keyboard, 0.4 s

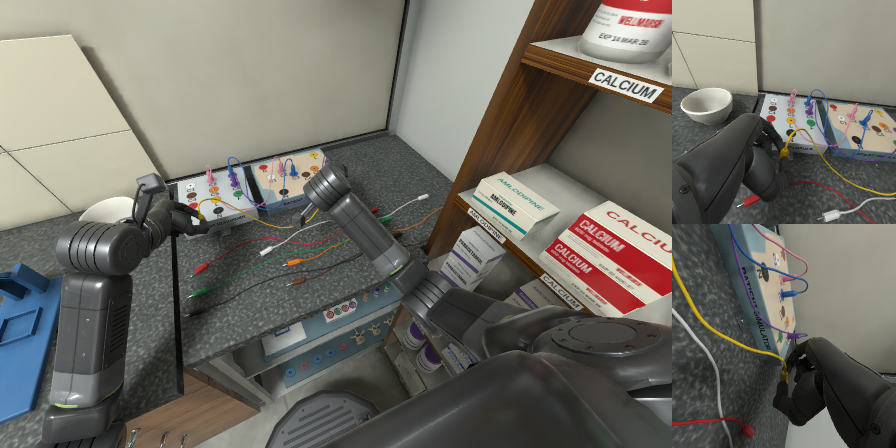R 24 466 539, 53 75 40, -52 -9 85, 2, tips 18 34 106, 20 57 108, 7 44 65, -10 41 58, -21 40 53. L -286 421 381, 48 74 46, 70 -1 -71, 2, tips 16 -34 106, 18 -58 108, 6 -45 64, -10 -43 56, -22 -42 51. Base. Camera 531, 0 75 66, 100 0 0

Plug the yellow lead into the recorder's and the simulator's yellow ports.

R> a22 r52 w13 k5 e6 j13 x2 middle 0 1 -2 ring -1 1 -1 little 0 1 -1 L> a8 r34 w18 k4 e4 l2 x2
